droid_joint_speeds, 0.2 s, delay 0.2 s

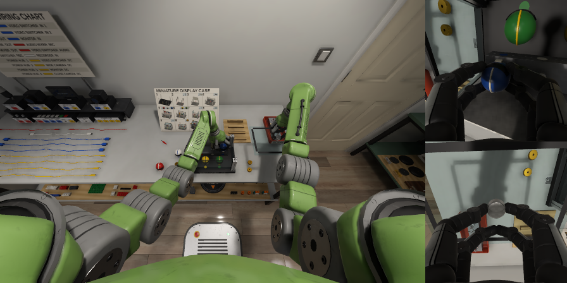R joints 17 12 65 33 56 -143 -51, 568 -347 222, 0 0 -100, 0 100 0, 20, tips 18 -17 145, 18 19 146, -18 5 141, -18 -4 141. L joints -20 29 9 62 161 115 73, 573 -64 94, -1 -34 -94, 1 94 -34, 27, tips 18 21 146, 18 -22 146, -18 -22 146, -18 21 146. Torso joints 782. Base. Head 0 55. Camera 108 -2 818, 57 0 -82, 0 -100 0

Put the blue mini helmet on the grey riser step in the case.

[0.00, 0.00, 0.00, 0.00, 0.00, 0.00, 0.00, 0.96, 0.000, 0.003, 0.005, 0.000, 0.000, 0.000, 0.000, 0.000, 0.000, 0.000, 0.000, 0.000, 0.00, -0.03, 0.06, 0.06, -0.07, 0.13, -0.04, 0.73, 0.000, 0.009, 0.000, 0.000, -0.012, 0.001, 0.000, -0.009, 0.001, 0.000, 0.009, 0.001, 0.000, 0.000, 0.000, 0.00, 0.00, 0.00]
